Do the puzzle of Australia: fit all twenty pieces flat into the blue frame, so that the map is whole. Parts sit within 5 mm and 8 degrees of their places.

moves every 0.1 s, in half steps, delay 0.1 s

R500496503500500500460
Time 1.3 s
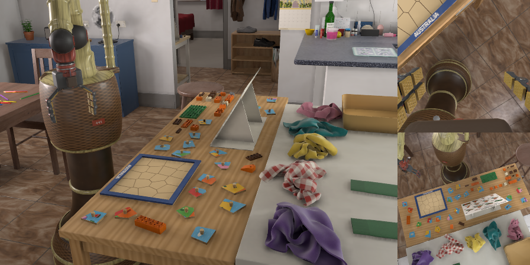C523 R381622584500600500419500441132e365477655

R502502496500498500460
R507508485500496500460
R515522465500490500500
R523534442500486500460
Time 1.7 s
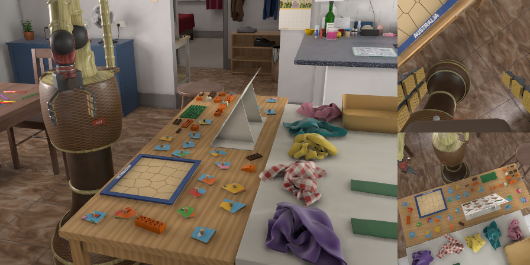C523 R382623582500600500420500440125e366478653

R532548417500480500460
R540556394498478501460
R545564380497476500460
R549570375497476500460
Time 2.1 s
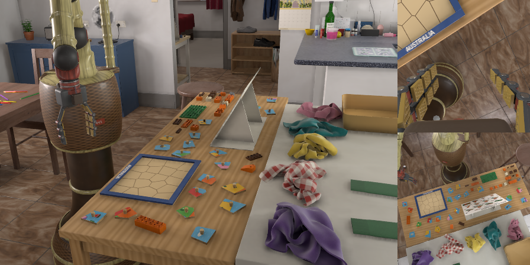C523 R389634563499600501430500429089e371490638

R549572375497478500460
R549570378496478498460
R545566383496478498460
R542560390496478498468
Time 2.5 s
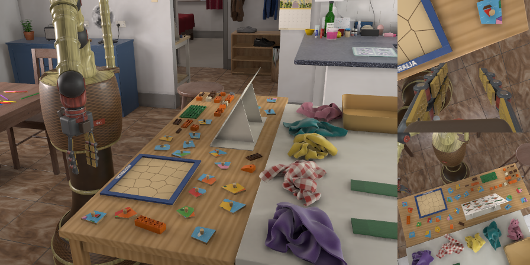C523 R399649537500600502442501419053e377512619

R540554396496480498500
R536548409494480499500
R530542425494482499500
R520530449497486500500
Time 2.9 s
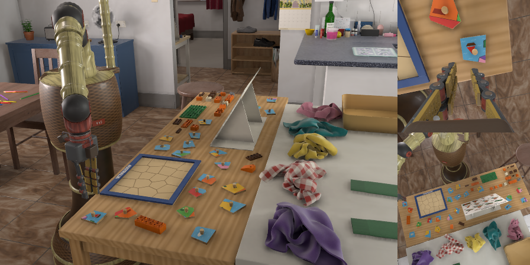C523 R407661517500600501454501411025e382538606

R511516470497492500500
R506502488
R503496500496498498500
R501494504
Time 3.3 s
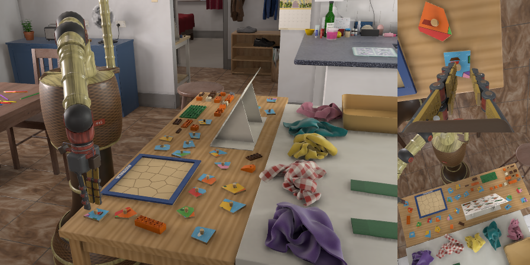C523 R409665510500600501459501409025e384551603

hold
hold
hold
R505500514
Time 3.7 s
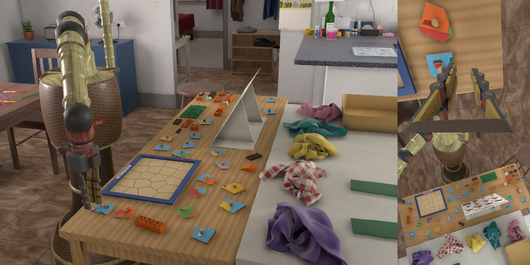C523 R409665511500600500459500409025e383551603

R508502526
R515504538
R517506545
R517508542
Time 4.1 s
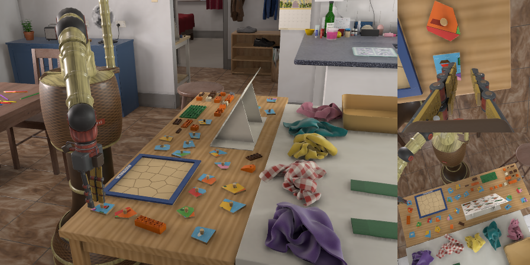C523 R411666515500600500460500409025e384547604

R513508532
R507518517
R501532509501500502475
R501528504
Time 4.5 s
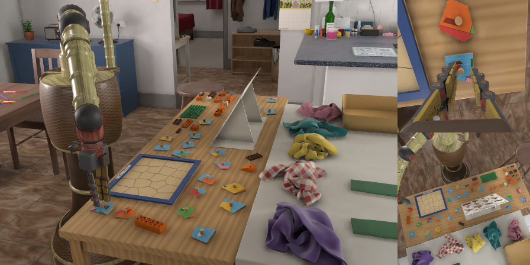C523 R414670520500600500459500409025e386544606

R501512502
R500498503
hold
hold
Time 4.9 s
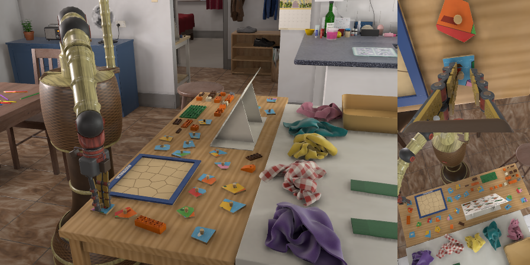C523 R414673520499600500459500409020e387548606

hold
hold
hold
hold
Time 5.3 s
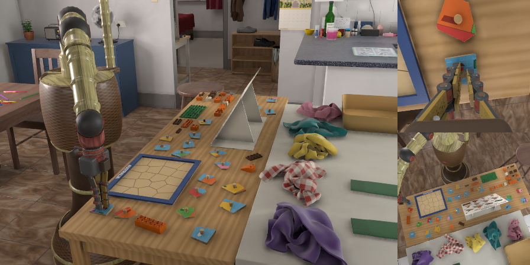C523 R414673520500600500459500409010e387547606

hold
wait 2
R500494507
hold
hold
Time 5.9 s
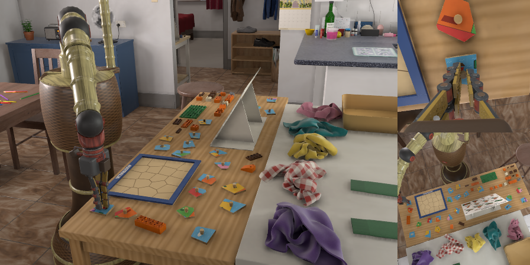C523 R413673521499600500459500409009e387547606

hold
R500476503
R500456503499502498500
R501434504499510498500
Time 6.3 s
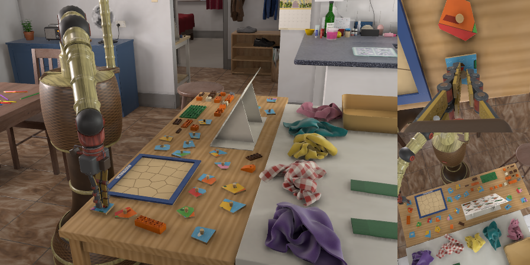C523 R414671521500600500459500409009e387546606

R502430510500524500500
R504446517501548502500
R506468523501568502500
R509490530500584500500
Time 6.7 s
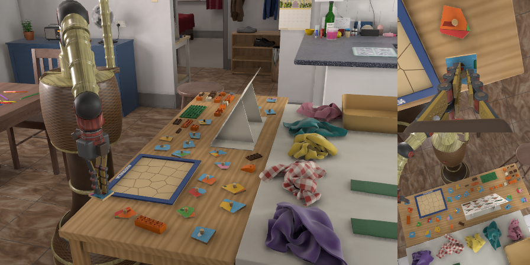C523 R414659523500600500439500421009e386536609

R511494534500590500500
R510496539500594500500
R510494539500594500500
R509494540500596500500
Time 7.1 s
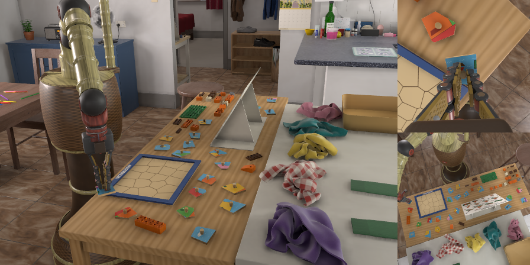C523 R416659529500600500404500473009e387531612

R510496539500596500500
R510496539500596500500
R510496539500594500500
R510496539500594500500
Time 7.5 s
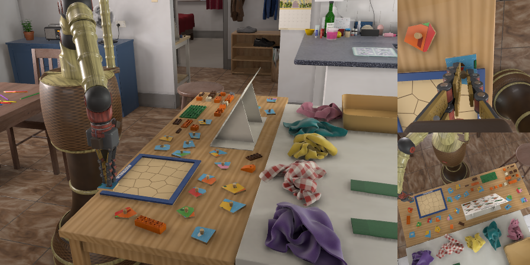C523 R418659537500600500408500539009e389526615

R510498539500596500500
R510496539500596500500
R510498539500596500500
R510506539500594500500
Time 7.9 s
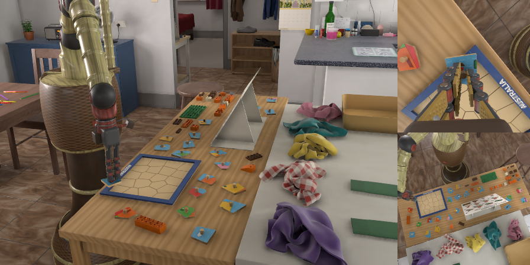C523 R420659545500600500453500588009e390521618

R508512536500594500500
R507518531500590500500
R506518525500580500500
R504516519500560500500
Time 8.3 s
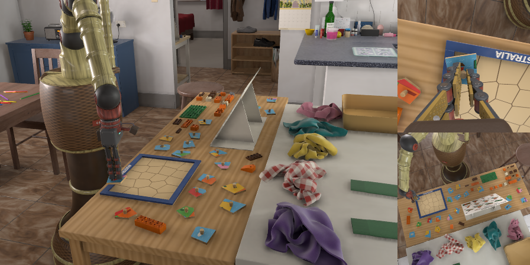C523 R422663551500600500515500599009e392520621

R502510513499538498500
R500504507499518498500
R500498503
R498496501500502500500
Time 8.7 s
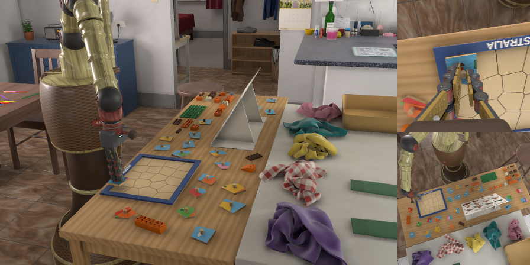C523 R423665553500600500538500592009e393521621

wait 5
R498496501
hold
hold
hold
R502508496498502501500
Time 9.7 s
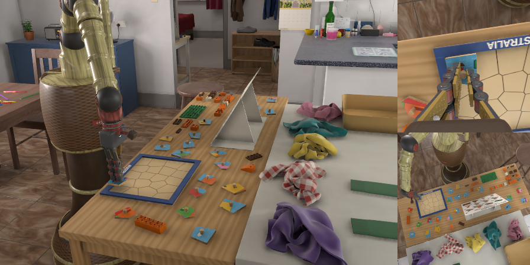C523 R423665553500600500539500592009e392521621

R507518493
R507522495
R503516498
R498512501
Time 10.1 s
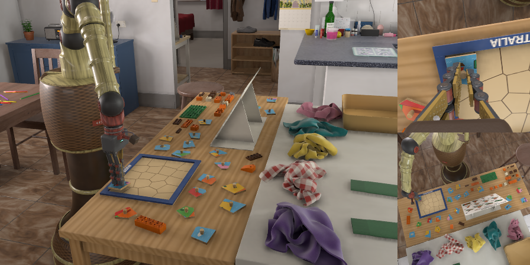C523 R424669552499600500540500592009e394524620

R497510502
R496508501
R494504499
R496502501
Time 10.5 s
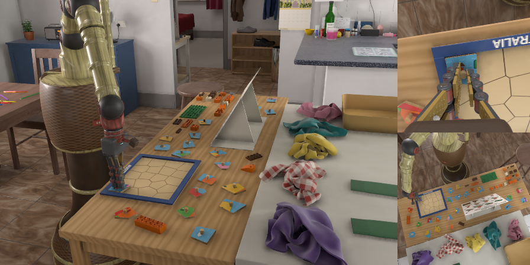C523 R423671551500600500540500592009e394526619

R497500502
hold
hold
R500500503500500500516
hold
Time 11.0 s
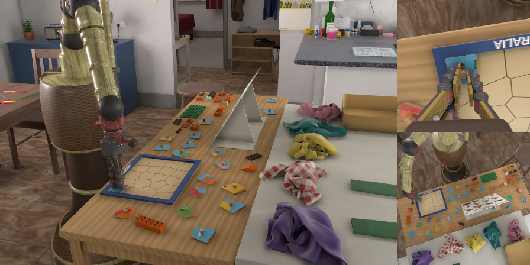C523 R423672551500600500540500592009e394527618

hold
hold
R498496501
hold
